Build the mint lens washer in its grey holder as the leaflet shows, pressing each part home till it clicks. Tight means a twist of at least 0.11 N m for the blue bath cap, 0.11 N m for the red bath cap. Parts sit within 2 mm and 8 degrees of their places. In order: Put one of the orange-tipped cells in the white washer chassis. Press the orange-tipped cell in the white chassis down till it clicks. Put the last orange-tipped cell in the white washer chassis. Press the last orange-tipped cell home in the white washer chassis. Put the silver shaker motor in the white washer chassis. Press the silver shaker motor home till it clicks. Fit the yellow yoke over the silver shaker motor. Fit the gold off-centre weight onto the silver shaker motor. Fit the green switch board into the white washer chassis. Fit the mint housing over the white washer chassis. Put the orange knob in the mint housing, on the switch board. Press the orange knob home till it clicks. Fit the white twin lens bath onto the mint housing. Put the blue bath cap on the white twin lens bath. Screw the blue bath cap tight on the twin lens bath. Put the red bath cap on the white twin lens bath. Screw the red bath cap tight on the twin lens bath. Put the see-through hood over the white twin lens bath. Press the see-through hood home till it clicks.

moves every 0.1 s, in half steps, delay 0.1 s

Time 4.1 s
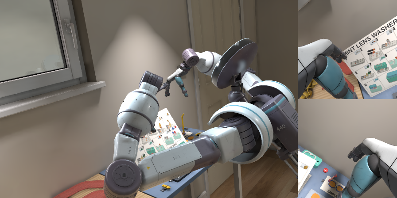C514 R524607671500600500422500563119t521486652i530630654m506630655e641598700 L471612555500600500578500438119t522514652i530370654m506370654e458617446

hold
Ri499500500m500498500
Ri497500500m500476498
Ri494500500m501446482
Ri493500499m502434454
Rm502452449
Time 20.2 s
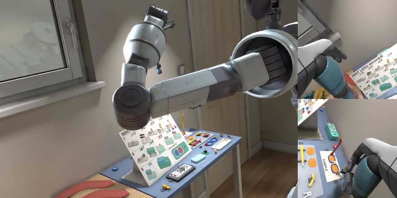C514 R553645701495600503400496494000t525543632i528568635m509556579e690591674 L487548563500600500573500432119t522514652i530370654m506370654e474560458

R479486372500518500500
R473496372500516500500
R468500373500516500500
R464508375500516500500
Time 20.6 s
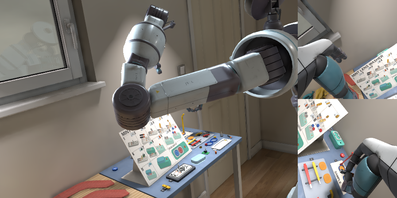C514 R550642678496600505400496506000t525543632i528568635m509556579e692593673 L487548563500600500573500432119t522514652i530370654m506370654e474560458

R461514376500516500500
R459520379500516500500e436560483
R456524380500516500500e426564476
R455530381498518499500e417570468
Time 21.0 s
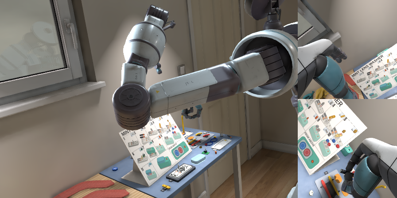C514 R542644652496600506402495518000t525543632i528568635m509556579e682604670 L487548563500600500573500432119t522514652i530370654m506370654e474560458

R455532381498518499500
R454536386500518500500
R451540386500518500500
R450542388500518500500e408574436
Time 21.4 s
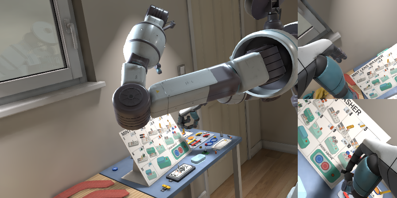C514 R533651628497600505405496531000t525543632i528568635m509556579e664619662 L487548563500600500573500432119t522514652i530370654m506370654e474560458

R452542389500518500500e409568432
R453546390500520500500e413564423
R453548390499522502500e417562413
R452548392499524502500e422558407
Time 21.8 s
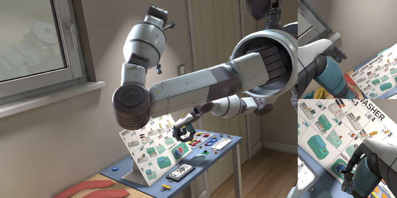C514 R522661602498600504411496545000t525543632i528568635m509556579e646634647 L487548564500600500573500432119t522514652i530370654m506370654e474560458

R455552394499526502500e425554402
R460550402499526502500e434548403
R464548413498526503500e447540410
R473540434498522503500
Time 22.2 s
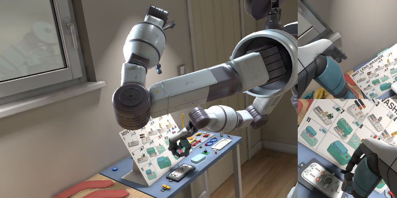C514 R513671581497600503421496561000t525543632i528568635m509556579e631645628 L487548563500600500573500432119t522514652i530370654m506370654e474560458

R481528454499518502500
R492516477
hold
hold
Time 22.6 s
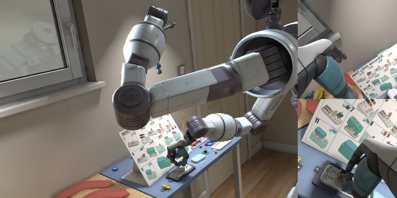C514 R509676572497600503428496569000t525543632i528568635m509556579e624650615 L487548563500600500573500432119t522514652i530370654m506370654e474560458

R500500500
hold
R492502494500506500500
R484502488500514500500
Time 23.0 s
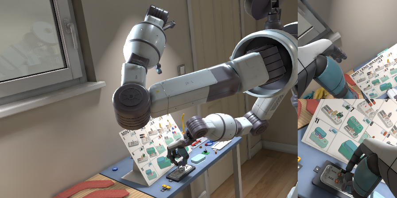C514 R509676572497600503428496569000t525543632i528568635m509556579e624650615 L487548564500600500573500432119t522514652i530370654m506370654e474560458

R477502481500520500500
R475504480500524500500
R481510486501518498500
R489516492501510498500
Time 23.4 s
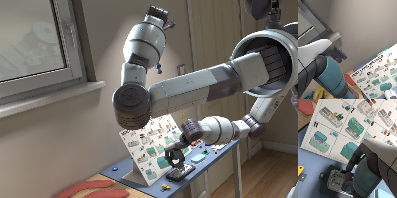C514 R505676569497600502437496578000t525543632i528568635m509556579e619651607 L487548563500600500573500432119t522514652i530370654m506370654e474560458

R497520498e498500496
R500520500e503500502
R500516503e505500504
R500514500e506502499
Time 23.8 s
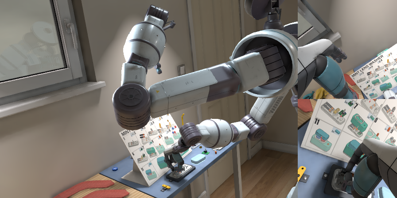C514 R504680568498600503441496580000t525543632i528568635m509556579e617652605 L487548564500600500573500432119t522514652i530370654m506370654e474560458

Re503502500
R498506499
R498504499
R500504500
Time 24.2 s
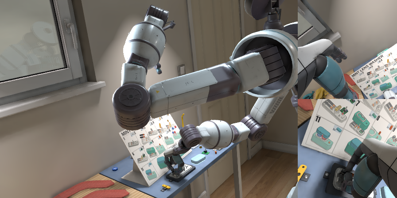C514 R504682568498600503441496580000t525543632i528568635m509556579e618652605 L487548563500600500573500432119t522514652i530370654m506370654e474560458

hold
hold
hold
Rt500502500i500498499
Rt500501500i500499500
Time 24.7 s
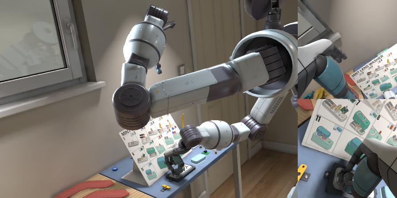C514 R504683568498600503441496580000t525543632i528568635m509556579e618652604 L487548563500600500573500432119t522514652i530370654m506370654e474560458

Rt500499500i500501500
hold
Rt500498500i500502500
Rt500498500i500502500
Rt500497500i500503500
Rt500498500i499505500m500499505
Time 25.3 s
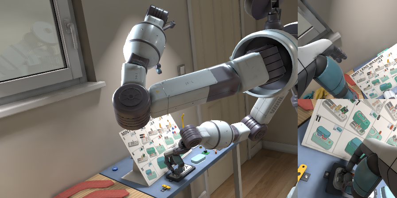C514 R504683568498600503441496580001t524542633i528570635m509556579e618652604 L487548563500600500573500432119t522514652i530370654m506370654e474560458

Rt500500501m500500507
Rt500501500m500500507
R500498500m500500507
R500494500t500501500m500499506
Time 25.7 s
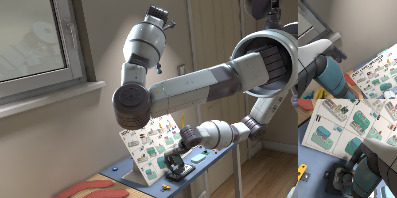C514 R504683568498600503441496580005t524540633i527575635m509555585e618652604 L487548563500600500573500432119t522514652i530370654m506370654e474560458

R501492498m500499506
R501492498m500500503
R503494500m500500502
R503496500
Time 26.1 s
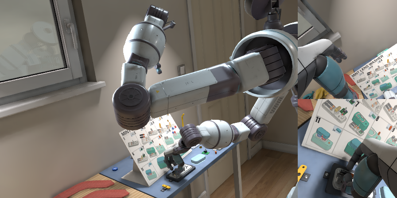C514 R504681568498600503441496580004t525541633i527575635m509554592e618652604 L487548563500600500573500432119t522514652i530370654m506370654e474560458

hold
hold
Rt500502500i500498500
Rt500505500i501495500
hold
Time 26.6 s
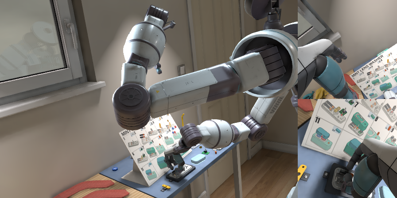C514 R504681568498600503441496580003t525541633i527575635m509554593e618652604 L487548563500600500573500432119t522514652i530370654m506370654e474560458

Rt500504500i501495500
Rt499503500i500495500
Rt499503500i500495500
Rt500502498i500497498
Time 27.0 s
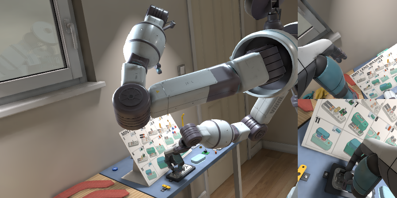C514 R504681568498600503441496580000t524546633i528569636m509554593e618652604 L487548563500600500573500432119t522514652i530370654m506370654e474560458

R500506500m500500498
R500512500t501504498i501495497m500500497
R500516500
R500518500m500500498
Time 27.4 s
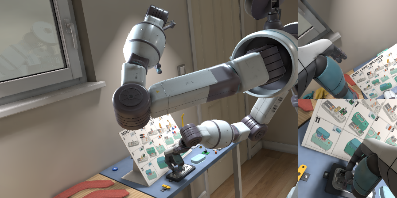C514 R504681568498600503441496580000t524547632i528567634m509554591e618652604 L487548563500600500573500432119t522514652i530370654m506370654e474560458

R500522500i500498500
R500524500m500500499
R502524501
R502528501
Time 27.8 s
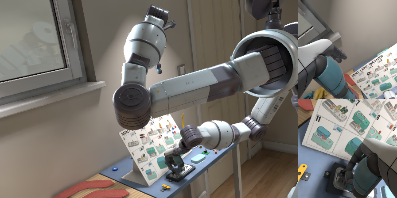C514 R504683568497600503441496580000t524548631i528565633m509554589e619652604 L487548563500600500573500432119t522514652i530370654m506370654e474560458

Rt500503500i500497500m500500499
R500526500500500497500
Rt501504500i501496500m500500498
hold
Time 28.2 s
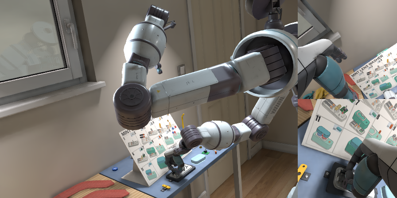C514 R504683568497600503441496581000t524549630i528565632m509554588e619653604 L487548563500600500573500432119t522514652i530370654m506370654e474560458

hold
R500514500500500500500t501502501i500499501m500500501e502498504
R500500500t500497502i499505502m500500504e500498507
R502480501t500493503i498509503m500500506e494496508
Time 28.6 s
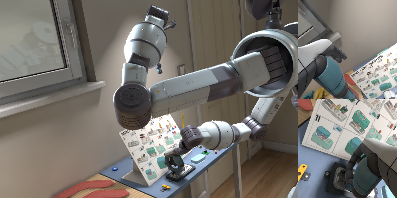C514 R504683568497600502441496581000t524549630i529565632m509554587e619653604 L487548563500600500573500432119t522514652i530370654m506370654e474560458

R504460505500494500500e495492514
R516448516500480500500t500494501e511484543
R532454528500464500500t500498500e536480573
R548470542500446500500t500496500i499504500e566474604
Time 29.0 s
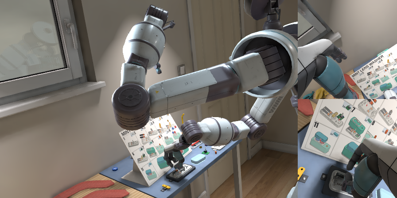C514 R505676569496600502436496577001t524543633i527574635m509554593e619651608 L487548563500600500573500432119t522514652i530370654m506370654e474560458

R556482553500434500500t500494500i499507500e586464624
R560492558498430499500e599450630
R561500556498428499500e601438627
R561502556497428500500e600426621
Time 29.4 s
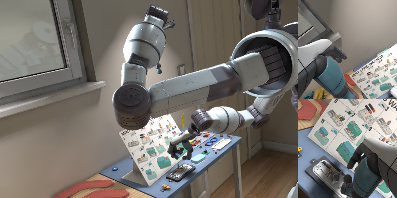C514 R515671579496600502410495544010t524537633i526580635m509554593e634644632 L487548564500600500573500432119t522514652i530370654m506370654e474560458

R562506554496428499500e595416615
R561506556496428499500e584404605
R561506556497428498500e573396597
R561506559496428499500e560392588
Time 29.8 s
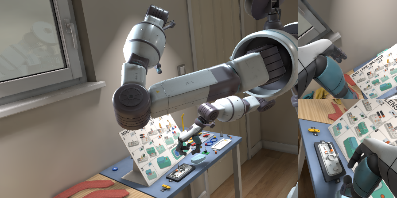C514 R527672590496600500400496494012t524536633i526581635m509554593e653627655 L487548563500600500573500432119t522514652i530370654m506370654e474560458

R560506558496428499500e548392577
R558506556496432499500e533400563
R554504556498434499500
R553508553497436498500e509424539
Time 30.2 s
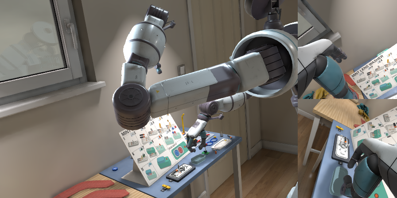C514 R540673601496600498416496446012t524536633i526581635m509554593e663606670 L487548564500600500573500432119t522514652i530370654m506370654e474560458

R551504552497436498500e505442528
R553504553497434498500e503462517
R556506553497430498500
R556504555498428499500
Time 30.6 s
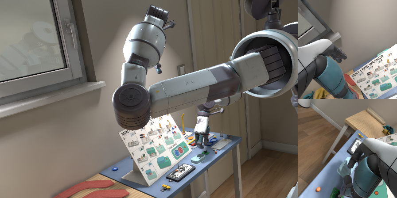C514 R551674611497600497449496414012t524536633i526581635m509554593e665595676 L487548563500600500573500432119t522514652i530370654m506370654e474560458

R559506555498428499500
R559508555500428497500e481486506
R558506556500428497500e475484507
R556506555502426497500e474484506
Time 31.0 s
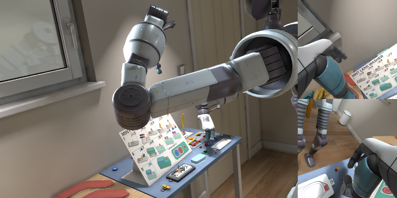C514 R561675621498600495490495401012t524536633i526581635m509554593e664592677 L487548563500600500573500432119t522514652i530370654m506370654e474560458

R559508555502426497500e476486505
R559506555502428497500e478484506
R559508555501428496500e481476509
R559508555502428497500e480470510
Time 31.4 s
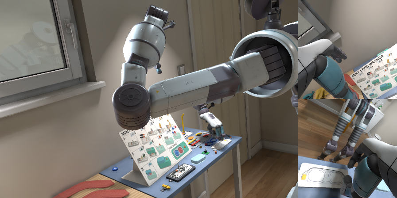C514 R575676634501600496546496412012t524536633i526581635m509554593e661589678 L487548563500600500573500432119t522514652i530370654m506370654e474560458

R559506555501428498500e489470509
R560508553502428497500e497476508
R559508555502428497500e505480506
R557510554502430497500e513480507
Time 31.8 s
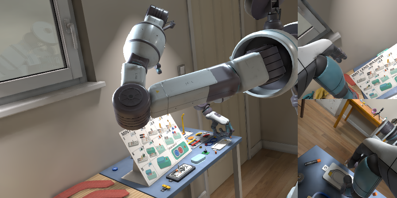C514 R587678645503600497584496445012t524536633i526581635m509554593e660583680 L487548563500600500573500432119t522514652i530370654m506370654e474560458

R555512550501434498500e518480506
R545514540501446498500
R533516529501460498500
R520512517503476500500
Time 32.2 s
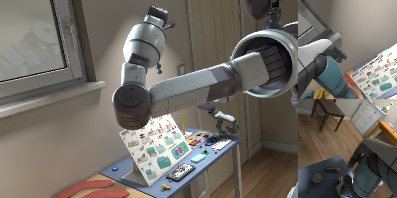C514 R598680655504600498599496488012t524536633i526581635m509554593e664579681 L487548563500600500573500432119t522514652i530370654m506370654e474560458

R509506509503490500500
hold
hold
hold
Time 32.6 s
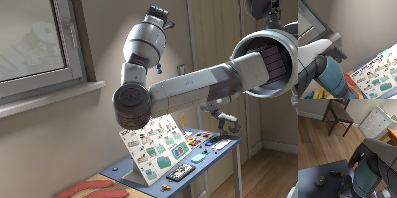C514 R601681657504600499600496498012t524536633i526581635m509554593e665579682 L487548563500600500573500432119t522514652i530370654m506370654e474560458

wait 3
R501500498
hold
hold
R500502503
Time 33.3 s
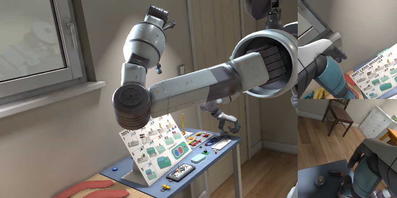C514 R601681657505600500600495498012t524536633i526581635m509554593e665579682 L487548563500600500573500432119t522514652i530370654m506370654e474560458

R500504510
R500508520
R499516526
R499524526501498498500
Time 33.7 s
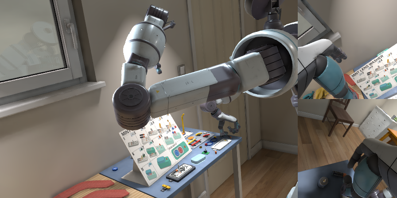C514 R601682660505600500600495498012t524536633i526581635m509554593e665579682 L487548563500600500573500432119t522514652i530370654m506370654e474560458

R499528514
R501526506
R502520501
R500512500
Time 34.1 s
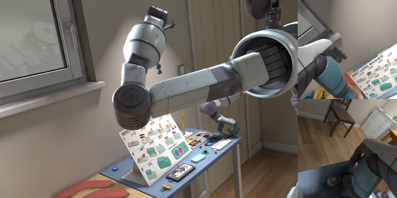C514 R601688663506600500600494499012t524536633i526581635m509554593e664581681 L487548564500600500573500432119t522514652i530370654m506370654e474560458

R500506500
hold
R500500500
hold
Rt500501501i500498500
Rt500505501i501495500
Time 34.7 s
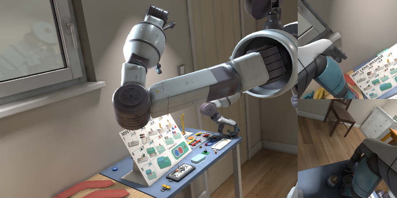C514 R601689663505600500600495499012t524536633i526581635m509554593e664582681 L487548563500600500573500432119t522514652i530370654m506370654e474560458

hold
Rt500503500i501495500
Rt500502500i500495500
Ri500495500
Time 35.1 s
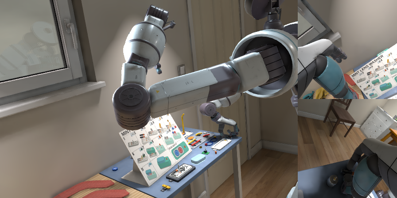C514 R601689663505600500600495499005t524540634i527576635m509554593e664582681 L487548563500600500573500432119t522514652i530370654m506370654e474560458

Rt500503500i501495500
Rt500503500i501495500
Rt500504500i501495500
Rt500500499i500499499
